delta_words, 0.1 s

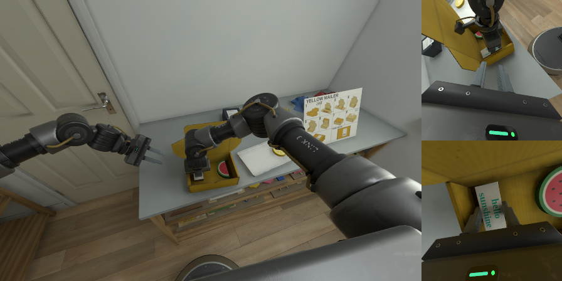R -65 654 412, -6 94 33, 98 0 18, 44. L -204 495 373, 70 71 13, -36 50 -79, 24. Base. Head -11 46. Camera 1513, 0 72 69, 100 0 0

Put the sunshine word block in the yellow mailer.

R right 1 down 11 near 1 tipaway 0 close 4 L near 1 B500500500
